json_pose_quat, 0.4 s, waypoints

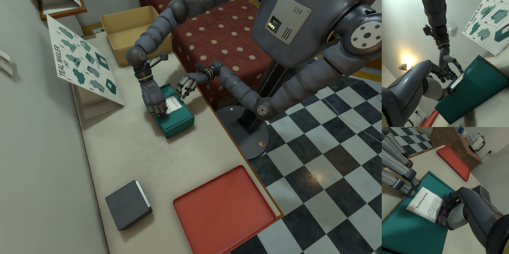R 583 -94 889, 0 0 -100, -2 100 0, 29, tips 15 25 123, 21 67 125, 4 70 124, -13 73 122, -27 75 109. L 470 -102 899, 79 32 -53, -58 10 -81, 18, tips 15 -30 124, 24 -63 126, 6 -63 125, -10 -40 66, -21 -39 60. Camera 714 338 1513, -27 -39 -88, -85 52 3
{"right": {"position": [0.583, -0.094, 0.889], "rotation": [0.002, -0.010, 1.000, 0.002], "gripper": 0.029, "thumb": [0.015, 0.025, 0.123], "index": [0.021, 0.067, 0.125], "middle": [0.004, 0.070, 0.124], "ring": [-0.013, 0.073, 0.122], "little": [-0.027, 0.075, 0.109]}, "left": {"position": [0.470, -0.102, 0.899], "rotation": [0.441, -0.637, 0.598, -0.204], "gripper": 0.018, "thumb": [0.015, -0.030, 0.124], "index": [0.024, -0.063, 0.126], "middle": [0.006, -0.063, 0.125], "ring": [-0.010, -0.040, 0.066], "little": [-0.021, -0.039, 0.060]}}

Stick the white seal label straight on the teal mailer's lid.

{"right": {"position": [0.583, -0.096, 0.879], "rotation": [-0.001, -0.011, 1.000, -0.001], "gripper": 0.034, "thumb": [0.015, 0.023, 0.125], "index": [0.021, 0.071, 0.125], "middle": [0.004, 0.072, 0.125], "ring": [-0.013, 0.074, 0.122], "little": [-0.027, 0.076, 0.109]}, "left": {"position": [0.457, -0.073, 0.908], "rotation": [0.441, -0.637, 0.598, -0.203], "gripper": 0.024, "thumb": [0.015, -0.027, 0.124], "index": [0.024, -0.066, 0.126], "middle": [0.006, -0.066, 0.125]}}
